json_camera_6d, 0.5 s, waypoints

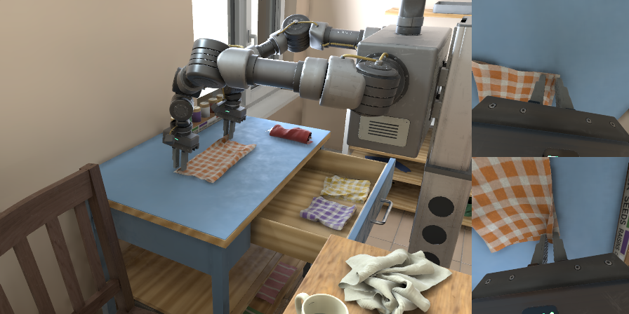R -29 -85 1579, -9 87 48, -86 -31 40, 12. L -183 28 1347, -9 88 47, -86 -31 40, 20. Base. Camera 1385, -1 -90 -43
{"right": {"position": [-0.029, -0.085, 1.579], "rotation": [-0.495, 0.380, -0.781, -0.864, -0.312, 0.396], "gripper": 0.012}, "left": {"position": [-0.183, 0.028, 1.347], "rotation": [-0.498, 0.372, -0.784, -0.862, -0.309, 0.401], "gripper": 0.020}, "base": [0.000, 0.000, 0.000]}

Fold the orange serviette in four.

{"right": {"position": [-0.045, -0.091, 1.587], "rotation": [-0.495, 0.377, -0.783, -0.850, -0.396, 0.347], "gripper": 0.040}, "left": {"position": [-0.200, 0.022, 1.353], "rotation": [-0.499, 0.375, -0.781, -0.849, -0.394, 0.352], "gripper": 0.040}, "base": [0.000, 0.000, 0.000]}
